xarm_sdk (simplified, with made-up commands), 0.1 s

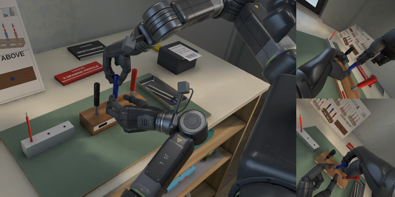R 501 -105 945, 0 0 -100, 100 -1 0, 6, tips 16 35 124, 24 55 125, 7 56 125, -10 43 56, -22 42 51. L 472 -88 899, 85 -49 -21, -50 -87 0, 25, tips 15 -27 125, 24 -67 126, 6 -66 126, -10 -40 66, -21 -39 60. Base. Camera 135 432 1376, 35 -72 -60, -85 -51 12
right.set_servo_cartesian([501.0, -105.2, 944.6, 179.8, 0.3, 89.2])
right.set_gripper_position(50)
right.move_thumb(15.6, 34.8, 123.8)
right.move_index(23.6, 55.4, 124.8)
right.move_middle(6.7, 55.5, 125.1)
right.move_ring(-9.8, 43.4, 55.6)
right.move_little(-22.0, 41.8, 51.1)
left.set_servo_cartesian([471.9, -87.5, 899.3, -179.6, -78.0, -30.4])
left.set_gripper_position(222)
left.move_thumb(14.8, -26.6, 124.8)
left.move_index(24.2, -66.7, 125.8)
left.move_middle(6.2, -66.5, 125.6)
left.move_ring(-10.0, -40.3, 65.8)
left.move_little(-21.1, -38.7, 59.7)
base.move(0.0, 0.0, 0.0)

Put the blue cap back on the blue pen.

right.set_servo_cartesian([500.2, -104.9, 934.8, 179.9, 0.3, 89.3])
right.set_gripper_position(0)
right.move_thumb(16.7, 55.8, 115.7)
right.move_index(21.9, 46.8, 121.4)
right.move_middle(5.6, 44.4, 119.2)
right.move_ring(-9.9, 43.0, 55.7)
right.move_little(-21.6, 41.5, 51.5)
left.set_servo_cartesian([471.5, -87.0, 899.5, -179.7, -78.0, -30.3])
left.set_gripper_position(221)
left.move_thumb(14.8, -26.7, 124.8)
left.move_index(24.2, -66.8, 125.8)
left.move_middle(6.1, -66.4, 125.6)
left.move_ring(-10.1, -40.4, 66.0)
left.move_little(-20.7, -38.6, 59.6)
base.move(0.0, -0.1, 0.0)
